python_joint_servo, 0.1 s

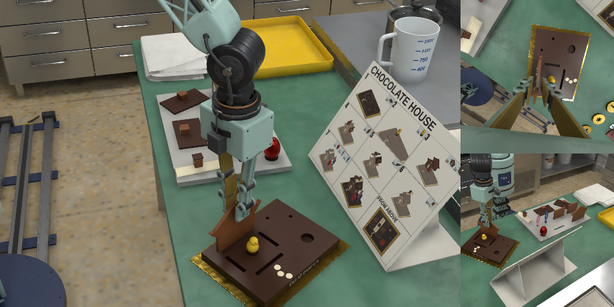R joints 31 43 99 -1 38 -62, 716 -423 124, 0 -1 -100, 52 -85 1, 23. Torso joints 149. Camera 512 -1253 909, 18 78 -61, 97 -23 0
arm.servo_j([0.549, 0.748, 1.722, -0.013, 0.665, -1.084])
arm.gripper.move(0.023)
torso.move(0.149)

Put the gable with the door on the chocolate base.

arm.servo_j([0.548, 0.718, 1.709, -0.013, 0.708, -1.084])
